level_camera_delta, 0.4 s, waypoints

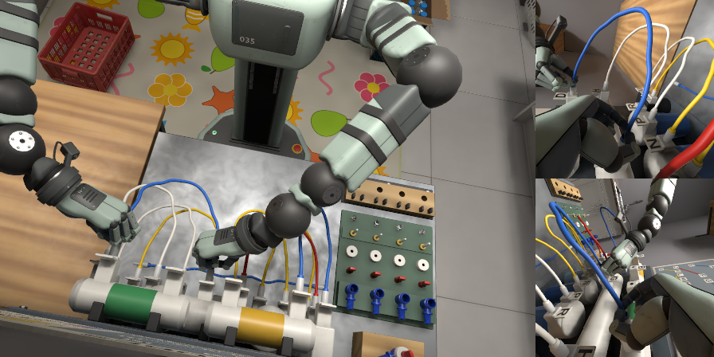R -176 628 150, 15 85 -51, 95 -27 -16, 0, tips 15 30 90, 16 45 92, 5 38 53, -8 36 47. L -35 708 128, -16 88 -45, 98 9 -17, 0, tips 15 -29 90, 16 -44 92, 6 -38 53, -8 -36 47. Base. Camera 956, 9 91 40, 100 -10 0

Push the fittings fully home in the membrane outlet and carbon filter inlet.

R502500506500500500501t501514493i503486491m500500500r500501500 L501500506500500500500t502486493i503513491m500500500r500500500 B500500500
